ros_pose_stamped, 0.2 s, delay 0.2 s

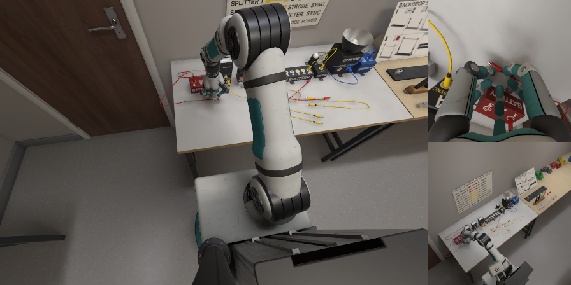R 646 67 812, 8 -7 -99, 40 91 -3, 31, tips 0 -24 146, 22 -7 146, 14 19 146, -14 19 147, -22 -7 146. Base. Camera 4 177 1539, 44 -7 -90, -17 -99 0
pose: {position: {x: 0.6461, y: 0.0672, z: 0.8117}, orientation: {x: 0.206, y: 0.977, z: -0.026, w: 0.044}}
gripper: {position: 0.0312}
thumb: {thumb_x: 0.0000, thumb_y: -0.0237, thumb_z: 0.1462}
index: {index_x: 0.0224, index_y: -0.0073, index_z: 0.1465}
middle: {middle_x: 0.0136, middle_y: 0.0192, middle_z: 0.1465}
ring: {ring_x: -0.0137, ring_y: 0.0193, ring_z: 0.1467}
little: {little_x: -0.0223, little_y: -0.0074, little_z: 0.1463}
base: {forward: 0.0000, left: 0.0000, turn_left: 0.000}

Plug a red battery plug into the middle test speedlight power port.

pose: {position: {x: 0.6461, y: 0.0588, z: 0.8053}, orientation: {x: 0.008, y: 0.999, z: -0.031, w: 0.003}}
gripper: {position: 0.0313}
thumb: {thumb_x: 0.0000, thumb_y: -0.0229, thumb_z: 0.1462}
index: {index_x: 0.0217, index_y: -0.0074, index_z: 0.1464}
middle: {middle_x: 0.0136, middle_y: 0.0189, middle_z: 0.1464}
ring: {ring_x: -0.0137, ring_y: 0.0194, ring_z: 0.1466}
little: {little_x: -0.0216, little_y: -0.0075, little_z: 0.1462}
base: {forward: 0.0000, left: 0.0001, turn_left: 0.000}
